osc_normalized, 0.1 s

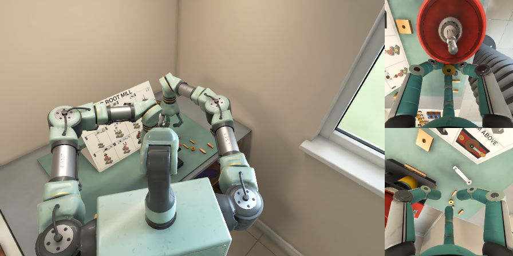R 652 -145 163, 0 0 -100, 52 -85 0, 34, tips 0 -25 133, 21 12 133, -22 13 133. L 478 -35 168, 0 0 -100, -46 -89 0, 24, tips 0 19 147, 17 -10 147, -18 -11 147. Base. Camera -263 40 986, 71 -23 -67, -26 -96 6

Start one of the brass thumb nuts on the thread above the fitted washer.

[0.000, 0.000, 0.000, 0.000, 0.000, 0.000, 0.52, 0.000, 0.000, 0.000, 0.000, 0.000, 0.000, 0.000, 0.000, 0.000, 0.000, 0.000, 0.000, 0.000, 0.000, 0.000, 0.60, 0.000, 0.011, 0.000, 0.009, -0.004, 0.001, -0.009, -0.003, 0.002, 0.000, 0.000, 0.000]
